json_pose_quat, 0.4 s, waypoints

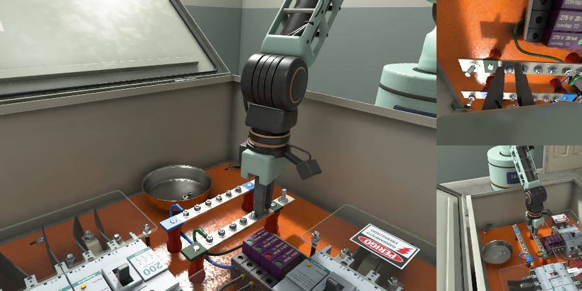R 693 -60 691, 0 0 -100, 97 25 0, 16. Camera 1042 218 1005, -61 -69 -39, -76 65 2
{"arm": {"position": [0.693, -0.060, 0.691], "rotation": [0.001, -0.614, -0.790, -0.001], "gripper": 0.016}}

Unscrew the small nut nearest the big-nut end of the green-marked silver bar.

{"arm": {"position": [0.694, -0.060, 0.691], "rotation": [0.001, -0.922, -0.388, -0.001]}}
